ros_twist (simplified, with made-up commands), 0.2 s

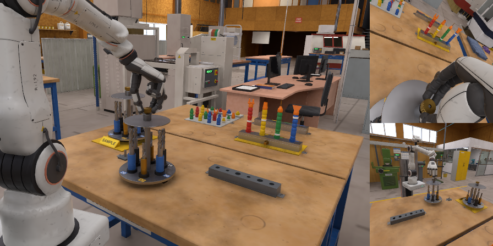R 581 -28 281, -1 1 -100, 76 -65 -1, 24, tips 22 43 176, 34 87 178, 9 88 179, -14 61 79, -31 59 72. Base. Camera -402 -498 539, 91 30 -28, 32 -95 3

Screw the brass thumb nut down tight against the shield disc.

twist: {linear: {x: 0.002, y: -0.003, z: 0.000}, angular: {x: -0.04, y: 0.00, z: -1.80}}
gripper: {position: 0.009}
thumb: {thumb_x: 0.000, thumb_y: 0.000, thumb_z: 0.000}
index: {index_x: 0.000, index_y: 0.000, index_z: 0.000}
middle: {middle_x: 0.000, middle_y: 0.000, middle_z: 0.000}
ring: {ring_x: 0.000, ring_y: 0.000, ring_z: 0.000}
little: {little_x: 0.000, little_y: 0.000, little_z: 0.000}
cmd_vel: {linear: {x: 0.000, y: 0.000}, angular: {z: 0.00}}
